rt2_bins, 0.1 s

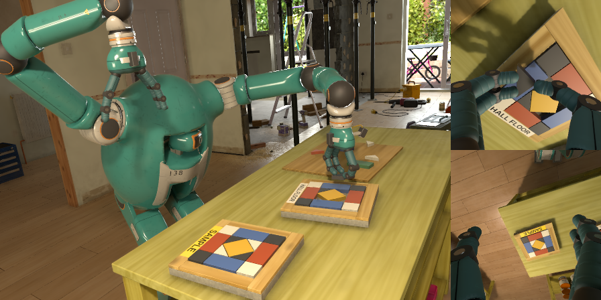R 357 -257 326, 0 0 -100, 0 100 0, 126, tips 0 -75 146, 12 74 147, -12 74 147. L 600 216 57, -1 0 -100, 93 -37 -1, 19, tips 0 19 130, 12 -17 131, -12 -17 131. Base. Camera 1192 -651 468, -76 59 -28, 64 76 -10

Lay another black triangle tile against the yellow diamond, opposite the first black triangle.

0 128 128 128 128 128 128 0 128 128 128 128 128 128 128 128 128 138 112 126 128 127 129 246 128 128 128 128 128 128 128 128 128 128 128 128
